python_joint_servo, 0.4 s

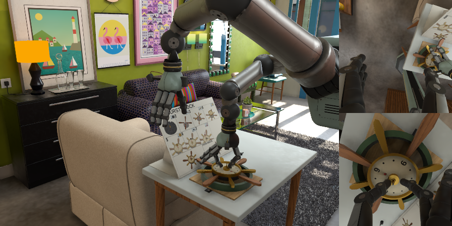R joints 82 1 -105 91 -75 -9 149, 431 64 73, 2 1 -100, 86 52 2, 19, tips 0 -19 144, 23 102 130, 0 18 146, -23 102 130. L joints 147 51 -142 110 -77 29 -128, 478 365 351, 0 0 -100, 9 -100 0, 126, tips 0 76 145, 23 -74 147, 0 -74 147, -23 -74 147. Torso joints 800. Base. Camera -109 1091 640, 61 -74 -29, -77 -64 1
right.servo_j([1.438, 0.015, -1.834, 1.589, -1.300, -0.159, 2.603])
right.gripper.move(0.019)
right.move_thumb(0.000, -0.019, 0.144)
right.move_index(0.023, 0.102, 0.130)
right.move_middle(0.000, 0.018, 0.146)
right.move_ring(-0.023, 0.102, 0.130)
left.servo_j([2.563, 0.897, -2.475, 1.923, -1.339, 0.499, -2.233])
left.gripper.move(0.126)
left.move_thumb(0.000, 0.076, 0.145)
left.move_index(0.023, -0.074, 0.147)
left.move_middle(0.000, -0.074, 0.147)
left.move_ring(-0.023, -0.074, 0.147)
torso.move(0.800)
base.move(0.000, 0.000, 0.000)

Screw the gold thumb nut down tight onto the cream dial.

right.servo_j([1.455, 0.011, -1.855, 1.606, -1.276, -0.152, 2.613])
right.gripper.move(0.038)
right.move_thumb(0.000, -0.032, 0.146)
right.move_middle(0.000, 0.024, 0.146)
left.servo_j([2.565, 0.897, -2.475, 1.924, -1.340, 0.500, -2.232])
